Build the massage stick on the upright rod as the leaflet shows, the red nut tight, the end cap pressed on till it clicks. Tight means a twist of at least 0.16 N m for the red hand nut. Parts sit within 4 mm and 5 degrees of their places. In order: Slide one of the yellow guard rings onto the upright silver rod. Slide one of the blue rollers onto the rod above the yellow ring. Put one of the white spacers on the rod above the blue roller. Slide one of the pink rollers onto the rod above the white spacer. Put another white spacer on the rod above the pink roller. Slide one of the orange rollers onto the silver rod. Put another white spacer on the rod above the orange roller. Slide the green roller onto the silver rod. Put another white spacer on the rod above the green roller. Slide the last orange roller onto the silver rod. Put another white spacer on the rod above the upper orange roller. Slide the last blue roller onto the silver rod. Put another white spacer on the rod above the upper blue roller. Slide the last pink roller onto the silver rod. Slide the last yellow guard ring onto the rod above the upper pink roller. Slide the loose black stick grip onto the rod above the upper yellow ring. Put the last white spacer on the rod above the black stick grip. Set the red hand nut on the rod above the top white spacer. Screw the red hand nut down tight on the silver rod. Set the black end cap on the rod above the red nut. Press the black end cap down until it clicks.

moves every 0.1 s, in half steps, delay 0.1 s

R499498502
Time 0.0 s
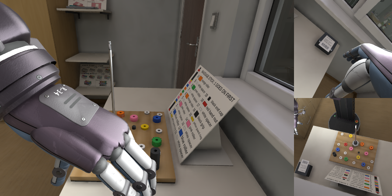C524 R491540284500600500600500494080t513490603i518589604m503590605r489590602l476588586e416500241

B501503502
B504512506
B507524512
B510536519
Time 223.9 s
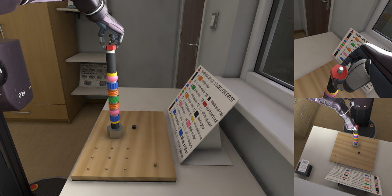C524 R472519401484591538593501538016t512518604i513558605m506536559r492534553l483533548e435491312

R492500504500630500500m500500497r500500498l500500498e444394610
R491498506498630499500e444400639
R494498505498612499500m500500497r499500498l500500498e443420643
R494498505498590499500t502513497i502488497e447444627
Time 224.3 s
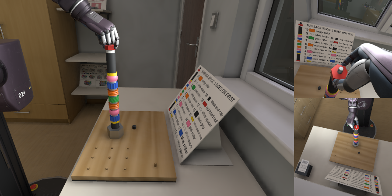C524 R472519401518591538590501456016t512518604i513558605m506536556r492534551l483533546e424471330

R495498504498552499500t501505499i501495499m500500499r500500499l500500499e466472579
R496500502500518500500t500499500i500501500m500500502r501500501l500500501
R500500500t500497500i499503500m500500502
Rt500495500i499504500r500500501
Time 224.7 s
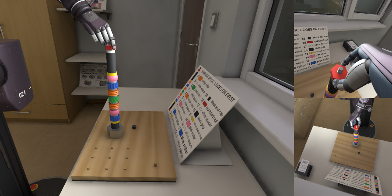C524 R471519401532591527564500424017t512518604i513559605m506536554r492533549l482533545e417464347

Rt501495500i500506500m500500503r500500502l500500501
Rm500500504r499500503l500500501
Rm500500505l500499502
R499500502500490500500i500501500r499501503l500500501
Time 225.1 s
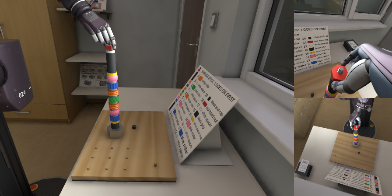C524 R472519401532591528565500424025t512513604i512565605m506536558r492533552l482533547e417464346

R500500500500466500500m500500503r500500502l500500501
R503500500500436500500l500500501
R504500498500404500500r500500501e547560374
R506500499500382500500l500500502e573598355
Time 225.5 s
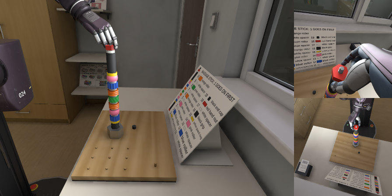C524 R472519401525591533579500439026t513512604i513566605m506536562r492533555l482532548e419466338

R510500497500372500500t500501500
R511500498500374500500
R509498504500374500500
R507498507502376501500
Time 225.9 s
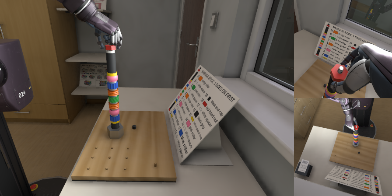C524 R472520401492591541599501517026t513512604i513566605m505536562r492534555l482532550e432486314

R506500509502374501500
R504500508503378500500t500505500i500495500e571560548
R501500508503396500500e557538558
R499498509503424500500i500495500
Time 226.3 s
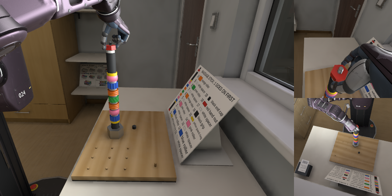C524 R473519401464591522555501584025t513513604i513565605m505536562r492534555l482532550e446502316

R497498505501460498500t500504500i500495500
R496500502500494500500i500495500
R496500499498528499500t500499500i500495500
R495500497498560499500t500503499
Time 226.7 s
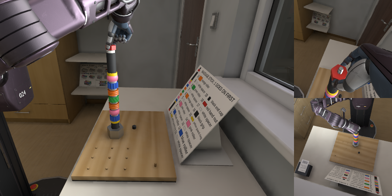C524 R473519402459590511525500597018t513517604i512560605m506536562r492534555l482532550e452505323

R496500495498594499500t501510498i501492498m500500498r500500498l501501498e437458436
R492498494500616500500t502517496i502487496m500500497
R491498496501624498500r500500497
R488498499501622498500t502516497i502485496m500500497l500500498
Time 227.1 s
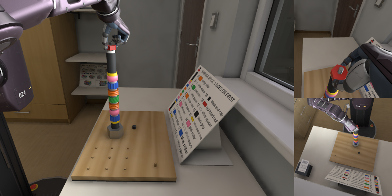C524 R473520401470591529572501570017t512518604i513558605m506536561r492534554l482533548e442498313

R490498500500624500500m500500497r500500498e428398540
R492498501500628500500r500500498l500500498e447402575
R492498504498632499500m500500497r500500498l501501498e449400613
R491498506500630497500e450408641
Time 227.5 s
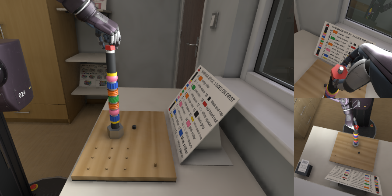C524 R472520401501591542600501494016t512519604i513559605m506536557r492534552l482533547e428480318

R493498507500610497500t503515497m500500497r500500498l500501498e447424641
R493498507498584499500t502511497i501488497l500500499e446446621
R498498503500546500500t501504499i500496499m500500501r499500500e462472574
R499498502500514500500t500499500i500501500r500500501l500500501
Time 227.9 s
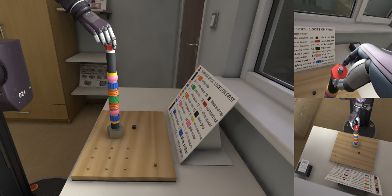C524 R472520401530591530570500428016t512519604i513559605m506536554r492534549l482534544e419465343

R500498500500490500500t500497500i500503500l500500501
R498500499499480502500t500495500i500505500
R500500500499470502500t500494500i500506500m500500503r500500502l501499502
R502500501500456500500t501496500m500500504l500499503
